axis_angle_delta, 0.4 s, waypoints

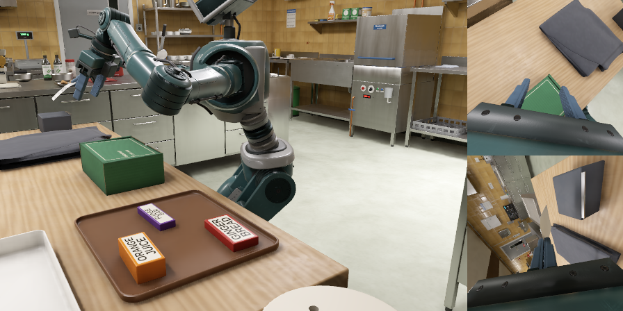R 650 -359 206, 68 60 -41, -39 -18 -90, 0. L 430 242 234, 47 -19 -86, -38 -93 0, 60. Base. Camera 110 1332 372, -6 -96 -28, -100 7 -1

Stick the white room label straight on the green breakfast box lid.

right position: -6.2 14.8 0.4; rotation: -0.01 0.02 -1.00 18.8
left position: 0.0 0.0 0.0
base: 0.0 0.0 0.0
